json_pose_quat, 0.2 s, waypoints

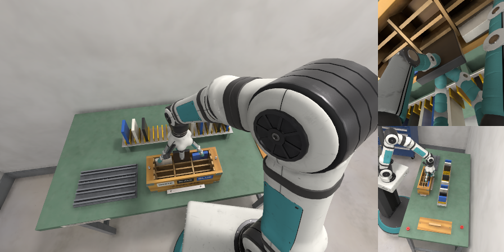R 385 275 162, 0 0 -100, 96 27 0, 12, tips 0 -15 145, 95 -31 143, 8 11 143, -8 11 143, -89 -29 145. Base. Camera 16 197 826, 61 7 -79, 12 -99 0
{"arm": {"position": [0.385, 0.275, 0.162], "rotation": [0.002, 0.603, 0.798, 0.000], "gripper": 0.012, "thumb": [0.000, -0.015, 0.145], "index": [0.095, -0.031, 0.143], "middle": [0.008, 0.011, 0.143], "ring": [-0.008, 0.011, 0.143], "little": [-0.089, -0.029, 0.145]}, "base": [0.000, 0.000, 0.000]}

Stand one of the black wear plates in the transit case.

{"arm": {"position": [0.385, 0.275, 0.167], "rotation": [0.002, 0.603, 0.798, -0.001], "gripper": 0.000, "thumb": [0.000, -0.004, 0.138], "index": [0.100, -0.032, 0.140], "middle": [0.006, 0.004, 0.140], "ring": [-0.006, 0.003, 0.139], "little": [-0.090, -0.029, 0.145]}}
